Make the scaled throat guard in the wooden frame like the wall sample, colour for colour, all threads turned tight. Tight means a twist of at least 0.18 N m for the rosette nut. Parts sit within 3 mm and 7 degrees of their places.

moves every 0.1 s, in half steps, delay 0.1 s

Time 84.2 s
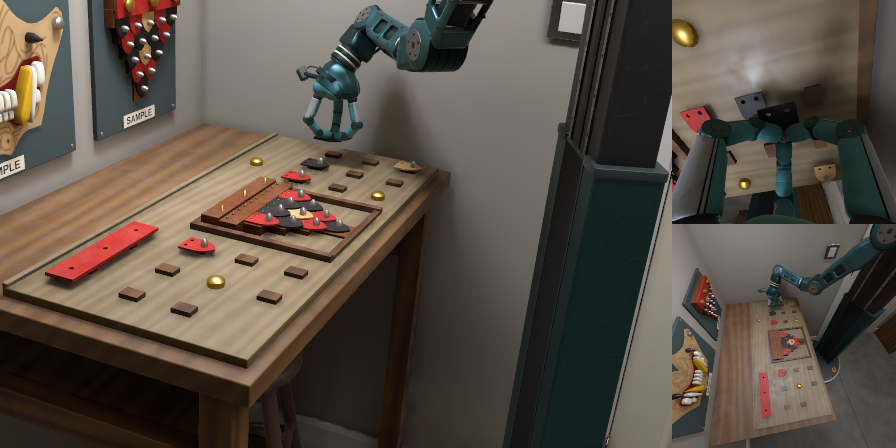C523 R508632666500600500592500539007t500488635i510506635m490506636e550573613

R463500403
R463502403
R463502403t500505497i493496495m508496494
R463500403t500504498i495497496m506497496
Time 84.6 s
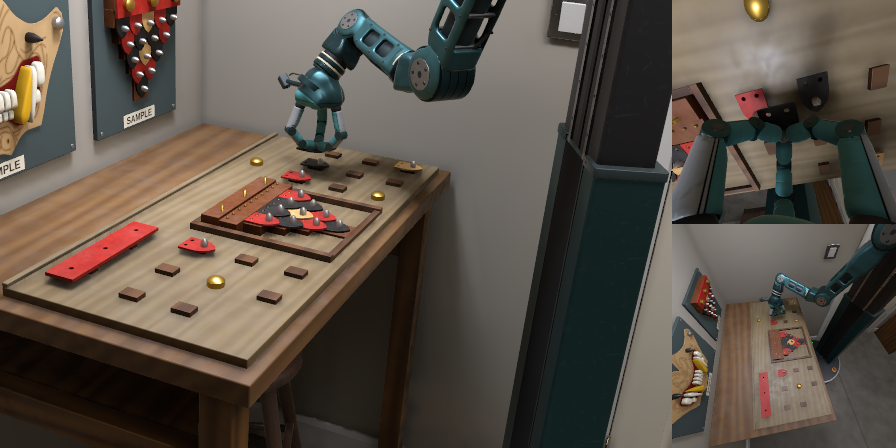C523 R499632645500600500592500539007t500488635i510506635m490506636e551580597

R463500403500498500500
R461500404i494497496m507497495
R463500403
R463500403
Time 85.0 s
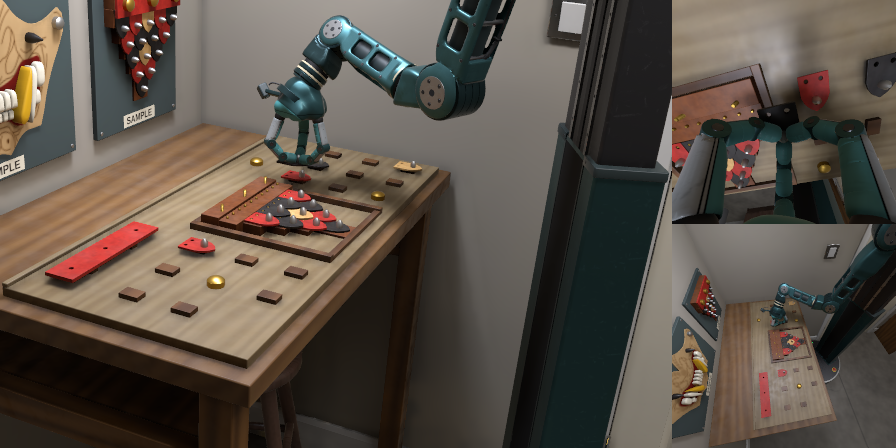C523 R491632624501600500592499539007t500488635i510506635m490506636e554583585

R463500403m507497495
R463500403
R463500403
R463500403
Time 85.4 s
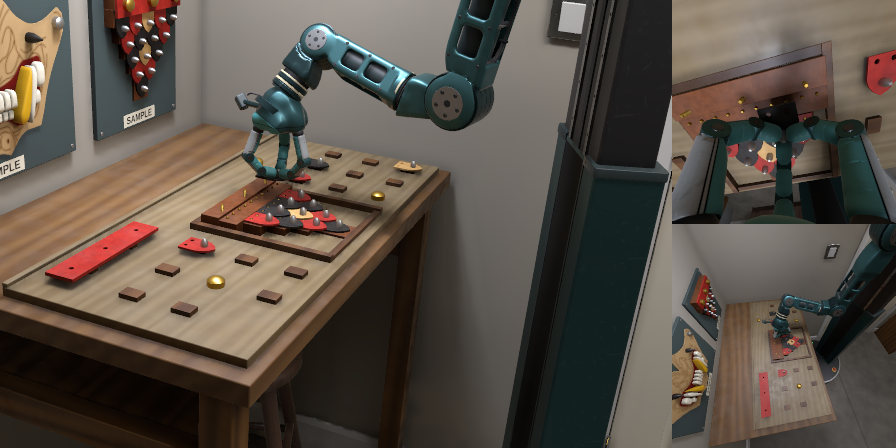C523 R483632603501600500592499539007t500488635i510506635m490506636e556584579

R463502405t500505497i493496495m508496494
R464506409m508496494
R468512421m509496494
R476518438t500506496i492495494m510496493
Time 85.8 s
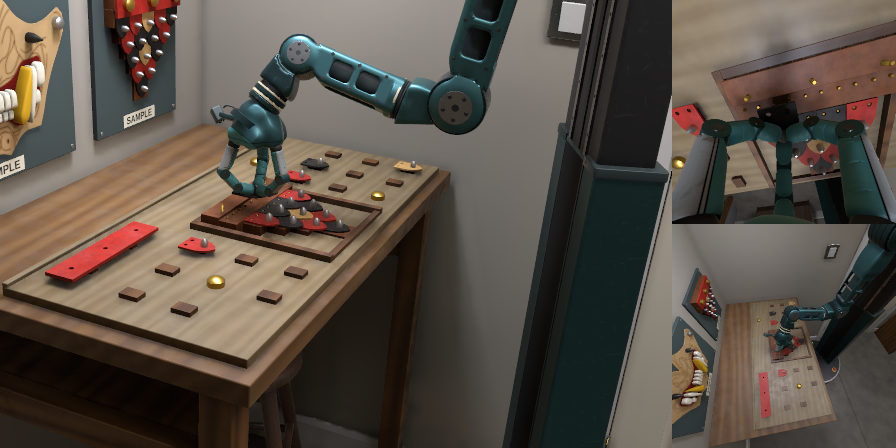C523 R475633583501600501592499539007t500488635i510506635m490506636e555584576

R487524464m510496493
R495526487m510496493
R500516498m510496493
hold
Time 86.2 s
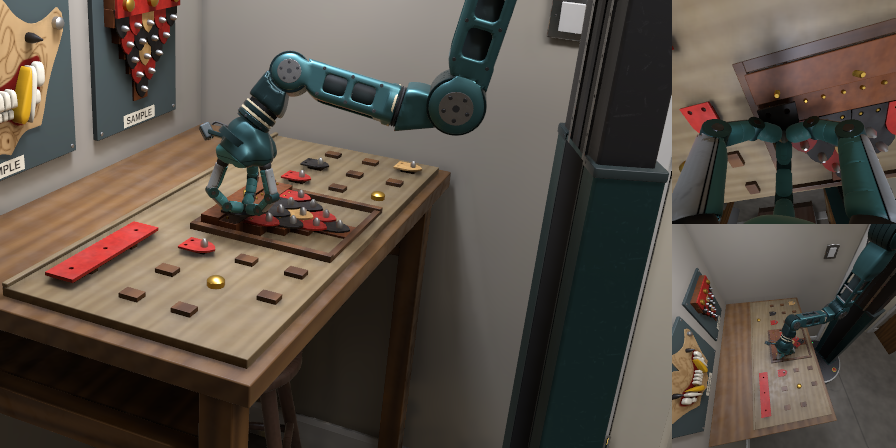C523 R473638579500600500592500539007t500488635i510506635m490506636e555584575

hold
R500504500
R500510500
R500512500t500504498i495497497m507498496
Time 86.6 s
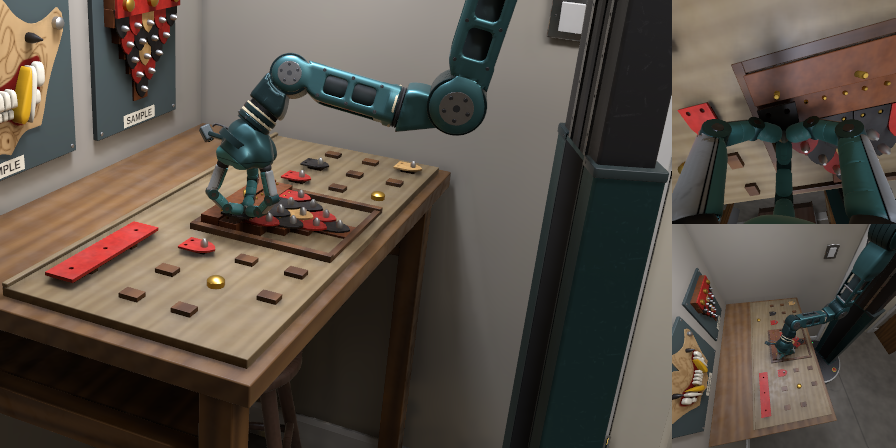C523 R473639579500600500592500539007t500488635i510506635m490506636e555584575

R500510500t500503498i496498497m505498496
R500506500t500501499i499499499m502499499
R500504500t500499500i501500500m499500500
Rt500499500
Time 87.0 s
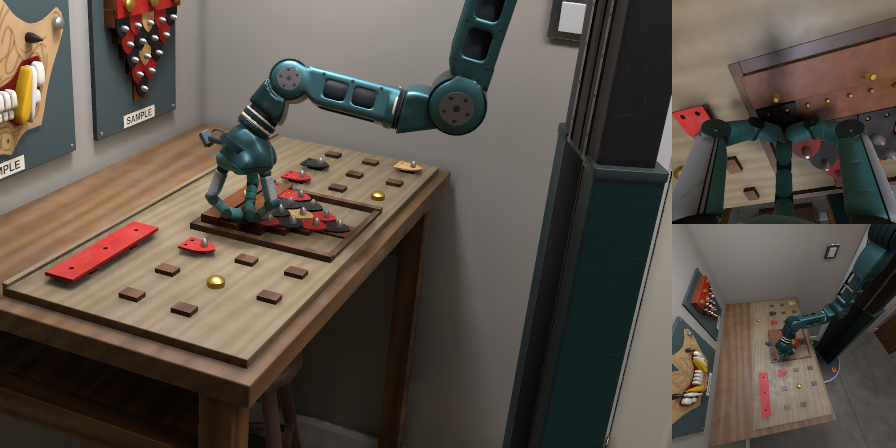C523 R473641579500600500592500539010t500487636i511507636m489506636e555584575

Rt500498500i502501500m498501500
Rt500498500i502501500m498501500
Rt500497500i503502500m497502500
Rt500497500
R500488500t500497500
R500474498500498500500m498501500
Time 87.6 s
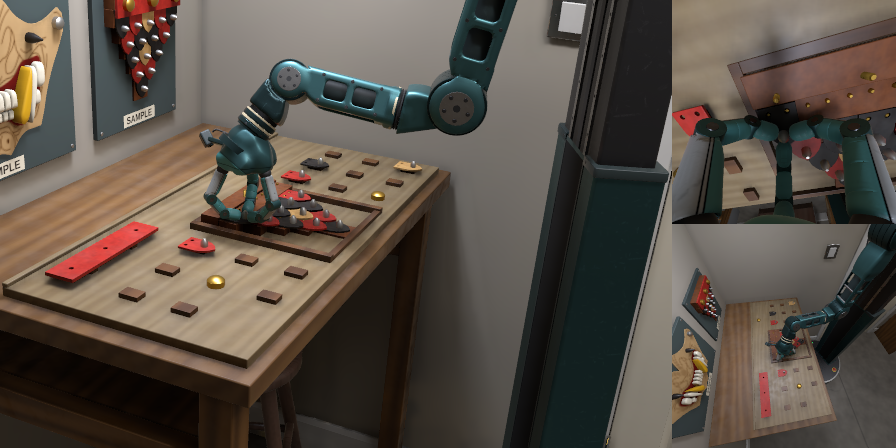C523 R473640579500600500592500539017t500483635i514508636m486508636e555584575

R488466480500492500500
R475466458500486500500t500500501m499500501
R463478436500478500500i500500501
R454492423500472500500
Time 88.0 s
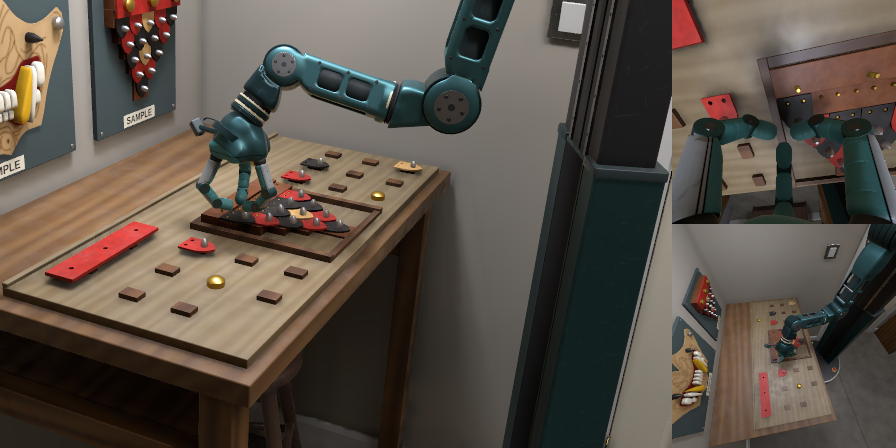C523 R469633570500600500587500549018t500482636i515508636m485509636e550583574

R457504427498472500500
R466512439498478500500
R478516459500486500500
R488518478500492500500
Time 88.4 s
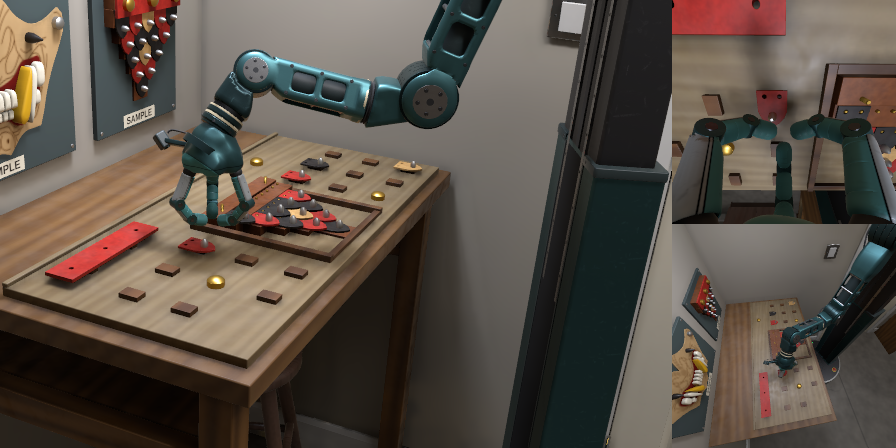C523 R461636557500600500578499563018t500482636i515508637m485509637e541580572

R494512491498496500500i501500500
hold
hold
hold
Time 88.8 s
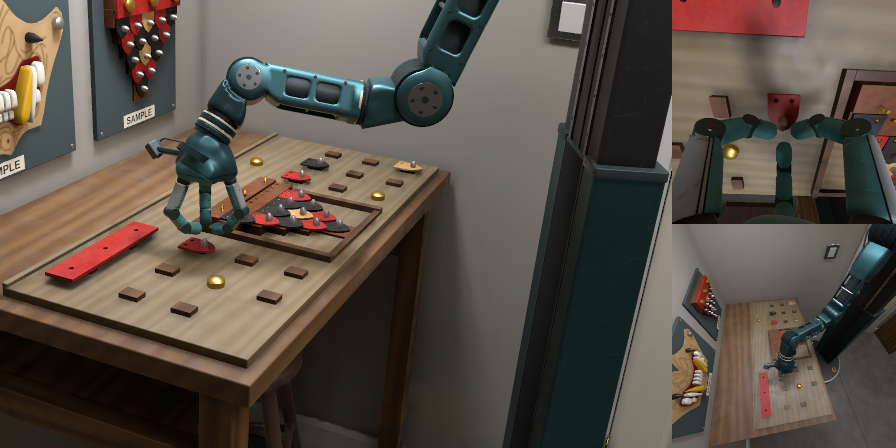C523 R460637556500600500577500564019t500482636i515509637m485509637e540580572

R498512498
R495524497
R496526499
R498524500
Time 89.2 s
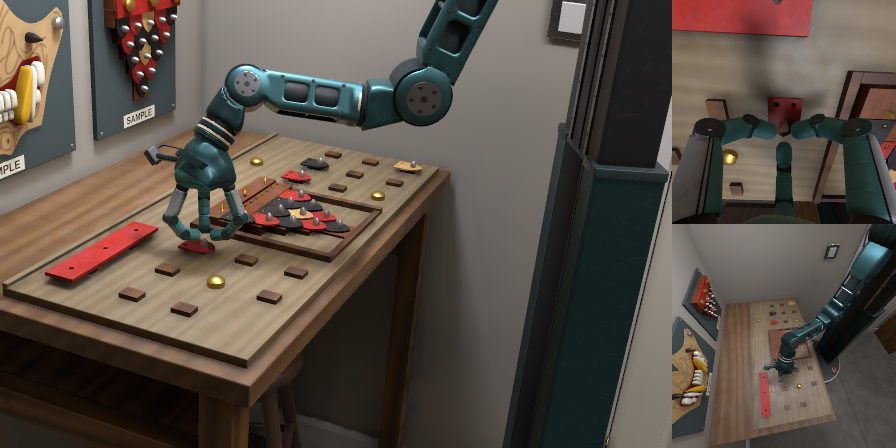C523 R460641556500600500577500564019t500482636i515509637m485509637e539580571

R500518500
R500512500
R500506500
hold
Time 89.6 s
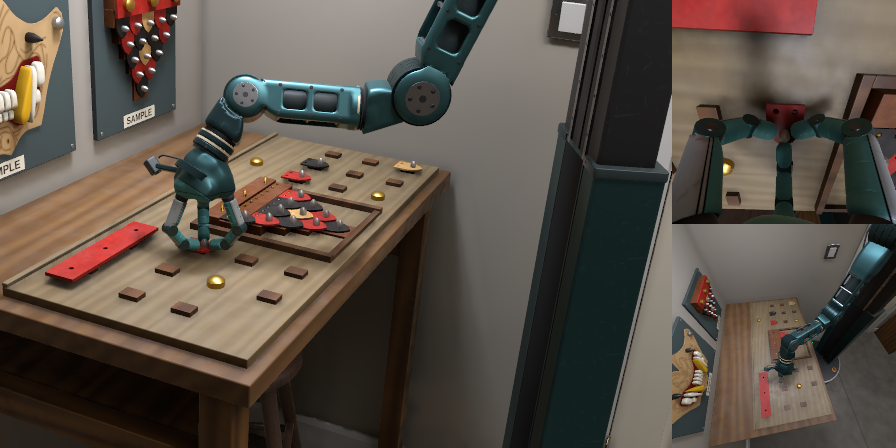C523 R460644556500600500577500564019t500482636i515509636m485509637e539580571

Rt500503500i498499500m503498500
Rt500505500i496498500m505497500
hold
Rt500504500i496498500m504497500
Rt500502500i496498500m501500500
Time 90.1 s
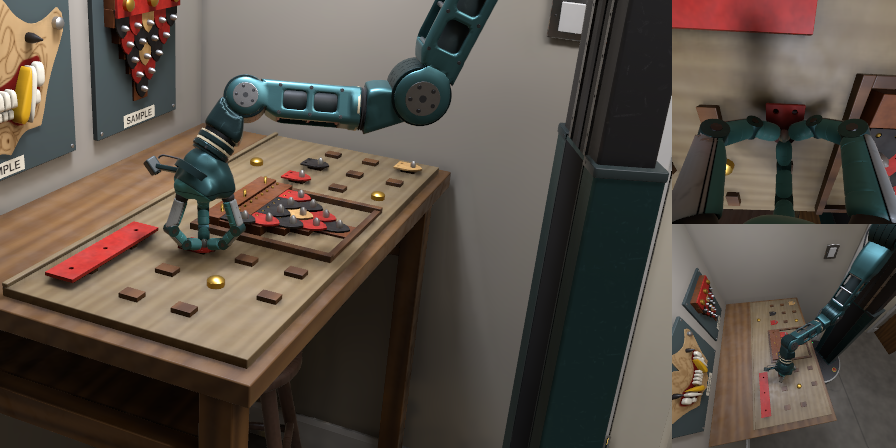C523 R460644556500600500577500564009t500487637i512507637m489506637e539580571

R500502500t500501499i498499499m502499499
Rt500503497i495497496m506497496
Rt500506495i492495493m510494492
R500500500m509495493
R500488500t500504498i494497496m506496496
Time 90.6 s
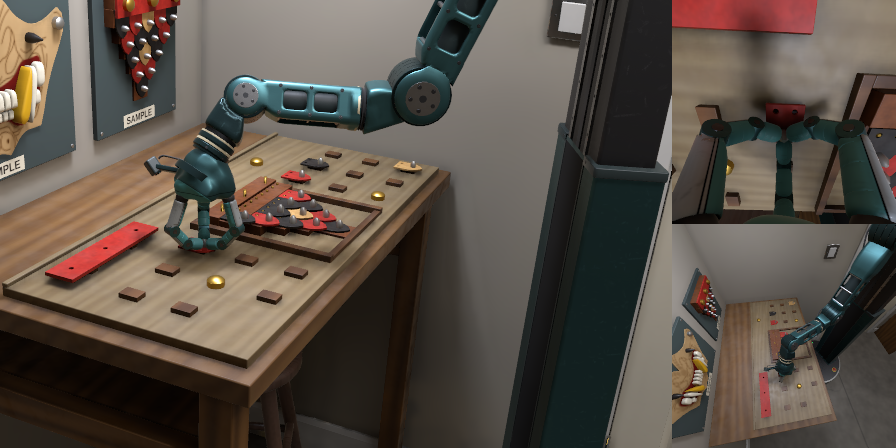C523 R460644556500600500577500564007t500488635i511506636m490506636e539580571

R501474504
R509458517
R519450535
R534458561t500504497m507496495
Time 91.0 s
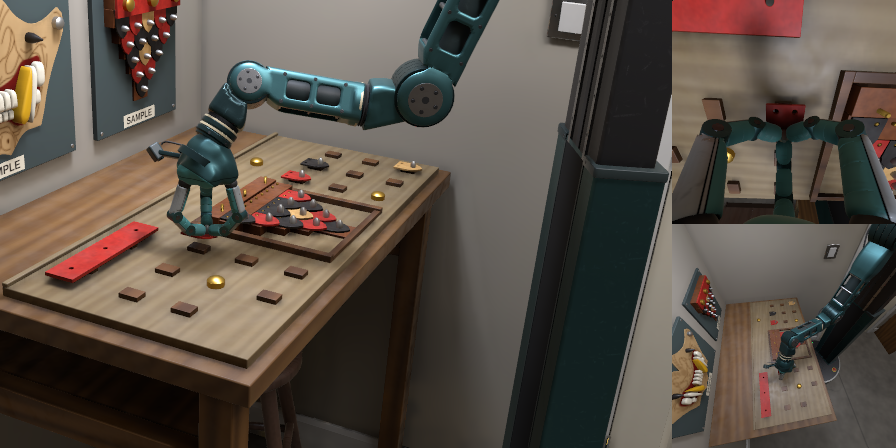C523 R462636559500600500577500564007t500488636i511506636m490506636e541581573

R545472583500498500500t500505496i493496494m508495494
R553488594t500506496i492495494m509495493
R551498594i491495493
R545510583
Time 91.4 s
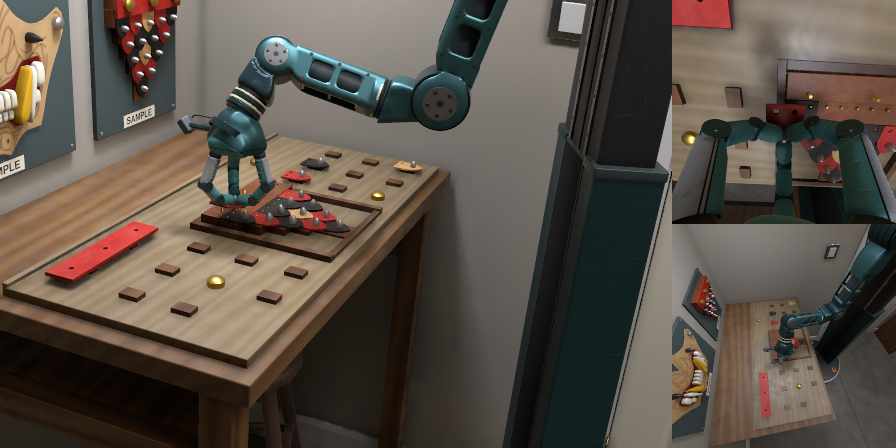C523 R472632579499600499576501565007t500488635i511506635m490506636e550583577

R538518568
R522526541502498498500
R507528515
R501518504
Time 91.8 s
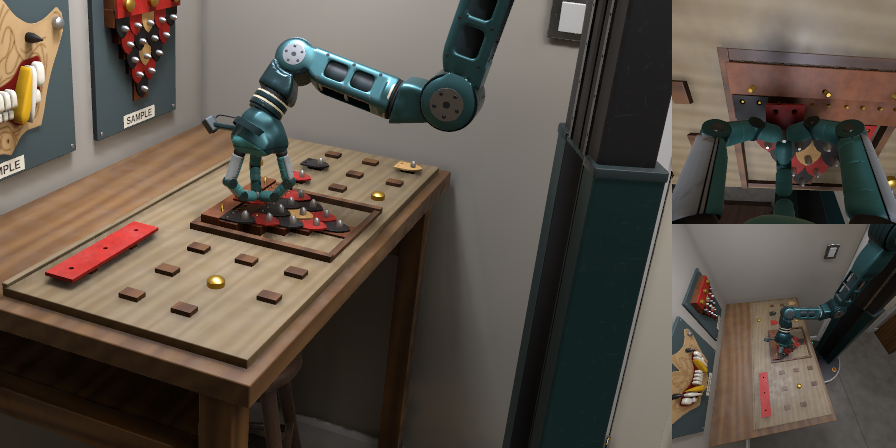C523 R478637588500600499576500565007t500488636i510506635m490506636e553583578

R500506500t500505497i493496495m507496495
Rt500504497i494497496m506496496
Rm506496496
R502502500500502500500m506496496
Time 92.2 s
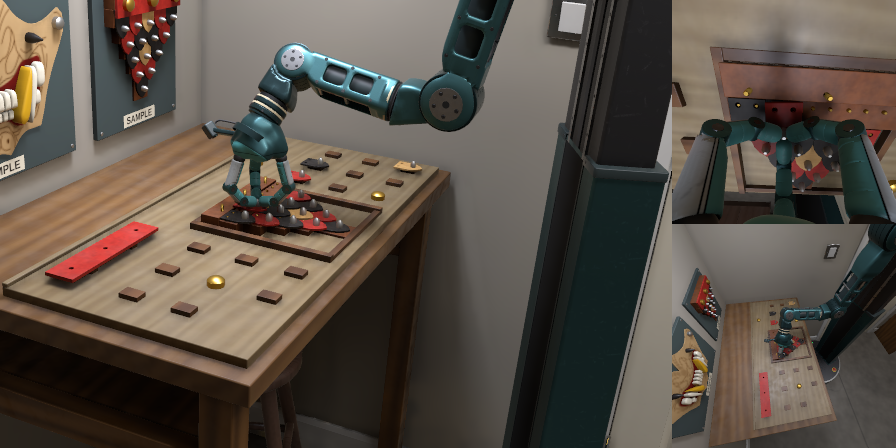C523 R478638588500600500576500565007t500488636i510506635m490506636e553583578

R502504498500508500500m506496496
R502508498500514500500
R502510498
R502510498500504500500t500503498i496497497m504497497
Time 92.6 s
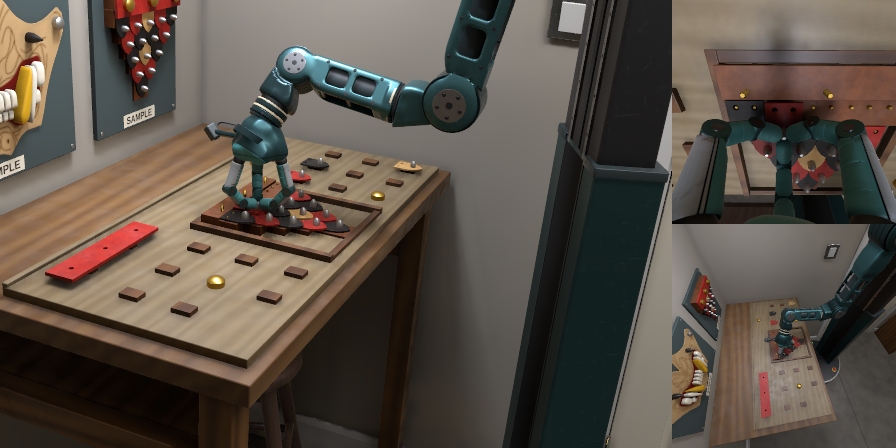C523 R478639588500600500580500560007t500488636i510506635m491505636e554583578

R502510500t500501499i498499499m501499499
R502510500t500499500i501500500m499500500
Rt500499500i501501500
R502508500t500498501i502501501m498501501
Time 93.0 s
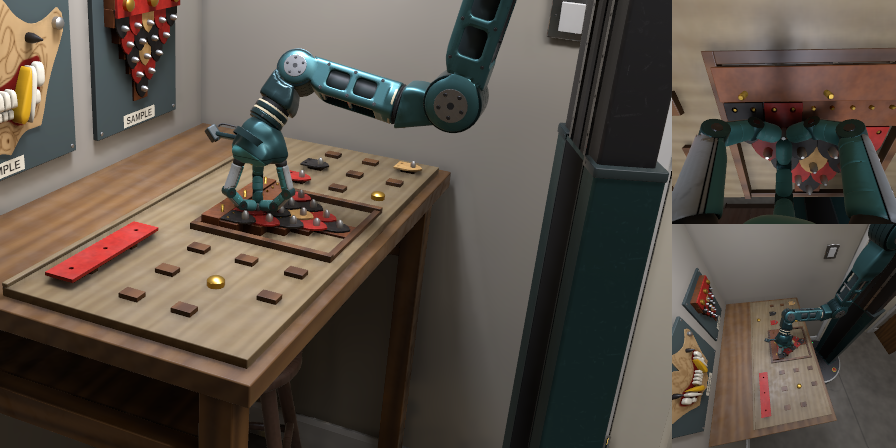C523 R478640588500600500580500559008t500487635i511506635m490506635e554583577

Rt500497501i503502501m497502501
Rt500496500i503502500m496502500
Rt500496500i503502500
R500500500m497502500
